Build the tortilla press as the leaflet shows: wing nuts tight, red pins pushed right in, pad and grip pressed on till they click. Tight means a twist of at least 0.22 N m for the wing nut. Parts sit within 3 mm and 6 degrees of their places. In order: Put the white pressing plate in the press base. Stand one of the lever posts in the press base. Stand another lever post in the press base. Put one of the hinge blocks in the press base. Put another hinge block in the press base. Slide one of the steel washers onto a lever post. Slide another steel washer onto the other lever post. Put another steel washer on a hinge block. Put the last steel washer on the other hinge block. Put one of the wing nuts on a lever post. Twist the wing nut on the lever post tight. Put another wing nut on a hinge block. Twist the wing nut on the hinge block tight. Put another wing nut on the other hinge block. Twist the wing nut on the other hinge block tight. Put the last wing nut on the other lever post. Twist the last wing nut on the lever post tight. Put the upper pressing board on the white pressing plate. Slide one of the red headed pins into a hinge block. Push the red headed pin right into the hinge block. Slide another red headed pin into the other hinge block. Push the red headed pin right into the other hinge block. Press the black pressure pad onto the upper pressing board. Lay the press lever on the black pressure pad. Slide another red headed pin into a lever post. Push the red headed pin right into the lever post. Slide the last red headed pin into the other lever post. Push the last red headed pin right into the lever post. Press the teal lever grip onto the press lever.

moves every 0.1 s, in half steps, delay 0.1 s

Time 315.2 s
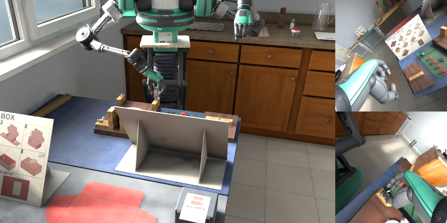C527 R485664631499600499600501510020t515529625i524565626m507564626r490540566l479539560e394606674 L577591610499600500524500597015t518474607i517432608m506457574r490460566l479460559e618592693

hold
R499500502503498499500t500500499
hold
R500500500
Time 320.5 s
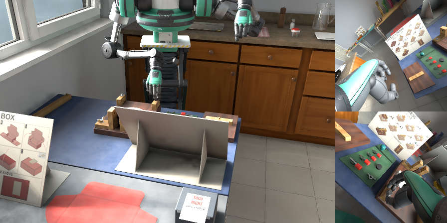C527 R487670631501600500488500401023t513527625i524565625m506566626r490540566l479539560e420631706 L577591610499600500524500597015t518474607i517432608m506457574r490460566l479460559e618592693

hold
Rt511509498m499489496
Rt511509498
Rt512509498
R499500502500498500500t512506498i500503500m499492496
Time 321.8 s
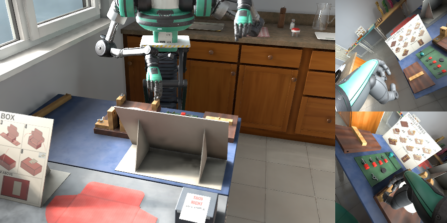C527 R488663630501600500515500401020t524530623i524568625m505562622r490540566l479539560e414629702 L577591611499600500524500597015t518474607i517432608m506457574r490460566l479460559e618592693

R552494461499526502500t492496501m501506503
R565530453501532503500t493499501i500497500m501502503e598520462
R564560456500530500500t496503500i500498500m501500501r500500499l500500499e587512469
R549576464498524499500t498501500i500498500r499500500l499500500e566506481
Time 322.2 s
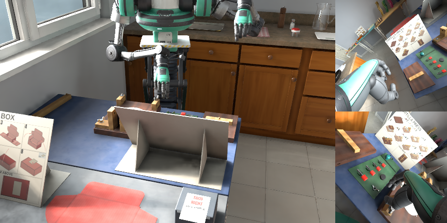C527 R501667621500600501494501400023t516528624i524566625m506566625r490540566l479539560e432633695 L577591610499600500524500597015t518474607i517432608m506457574r490460566l479460559e618592693

R526570481498514499500r499500500
R509552493r500500501
R502534501500502500500l501500500
R499518502
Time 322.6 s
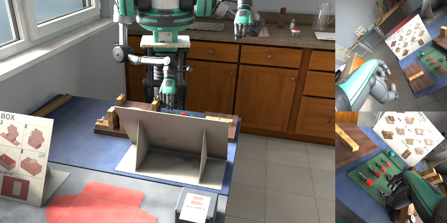C527 R504679619500600500488500401022t515528624i524566625m506565625r490540566l478539560e438633694 L577591611499600500524500597015t518474607i517432608m506457574r490460566l479460559e618592693

hold
R500502500
hold
hold
hold
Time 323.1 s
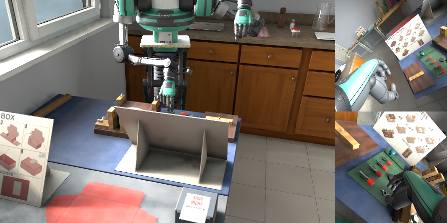C527 R504680619500600500487500401022t515528624i524566625m506565625r490540567l479539560e438633694 L577591611499600500524500597015t518474607i517432608m506457574r490460566l479460559e618592693

R500514500498498499500
R503526499
R502530501
R500526500500498500500
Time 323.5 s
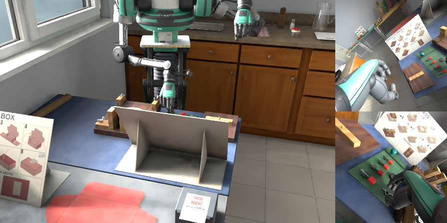C527 R505684619500600500488500401022t515528624i524566625m506565625r490540567l479539560e438633695 L577591611499600500524500597015t518474607i517432608m506457574r490460566l479460559e618592693

R500518500
R500510500
R500504500
hold
Rt501503500i500497500m500498500
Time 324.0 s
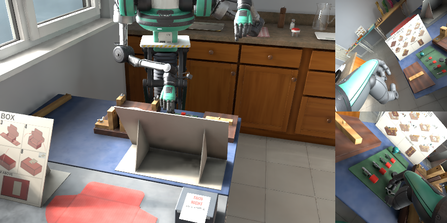C527 R505687619500600500489500401022t515528624i524565625m506565625r490540567l479539560e438633695 L577591611499600500524500597015t518474607i517432608m506457574r490460566l479460559e618592693

Rt500505500i500495500m500496500
Ri500495500
Rt501506500i500494500m500496500
Rt501506500i500495500m500496501
